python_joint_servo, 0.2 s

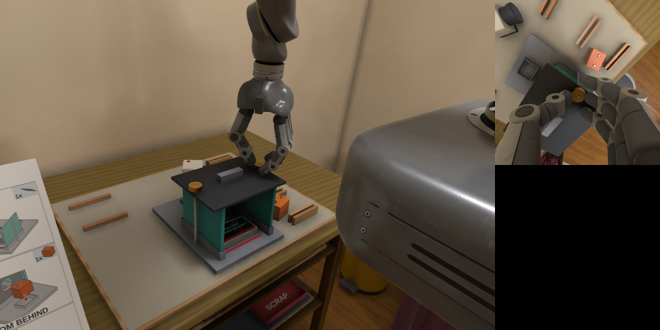R joints -18 45 -33 116 37 38 83, 525 -86 179, 0 1 -100, -78 -62 0, 19, tips 0 -20 176, 30 16 177, 0 22 179, -30 16 177. Torso joints 977. Base. Camera 19 363 504, 69 -57 -45, -61 -79 7
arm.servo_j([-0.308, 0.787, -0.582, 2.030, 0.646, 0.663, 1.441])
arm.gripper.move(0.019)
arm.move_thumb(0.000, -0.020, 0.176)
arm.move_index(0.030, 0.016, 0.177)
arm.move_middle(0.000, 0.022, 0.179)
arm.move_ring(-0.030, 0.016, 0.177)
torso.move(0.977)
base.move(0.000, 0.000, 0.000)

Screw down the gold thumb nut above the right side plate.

arm.servo_j([-0.397, 0.840, -0.695, 2.028, 0.760, 0.736, 1.785])
arm.gripper.move(0.004)
arm.move_thumb(0.000, -0.019, 0.176)
arm.move_index(0.030, 0.017, 0.177)
arm.move_middle(0.000, 0.017, 0.178)
arm.move_ring(-0.030, 0.017, 0.178)
